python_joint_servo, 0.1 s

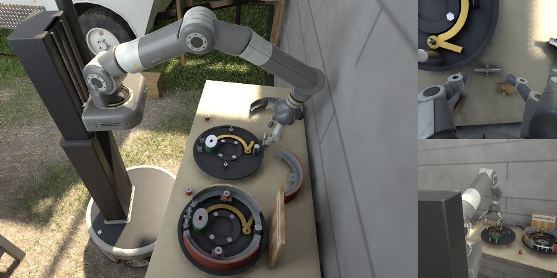R joints 17 56 13 65 -34 92 -105, 669 -92 60, -29 11 -95, 31 95 2, 84, tips 0 -54 176, 30 125 157, 0 52 178, -30 125 157. Torso joints 770. Base. Camera 367 -839 827, 5 69 -73, 100 -7 0
arm.servo_j([0.296, 0.981, 0.220, 1.140, -0.592, 1.600, -1.829])
arm.gripper.move(0.084)
arm.move_thumb(0.000, -0.054, 0.176)
arm.move_index(0.030, 0.125, 0.157)
arm.move_middle(0.000, 0.052, 0.178)
arm.move_ring(-0.030, 0.125, 0.157)
torso.move(0.770)
base.move(0.000, 0.000, 0.000)

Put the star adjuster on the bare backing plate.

arm.servo_j([0.297, 0.985, 0.220, 1.147, -0.587, 1.586, -1.822])
arm.move_thumb(0.000, -0.055, 0.176)
arm.move_middle(0.000, 0.053, 0.178)
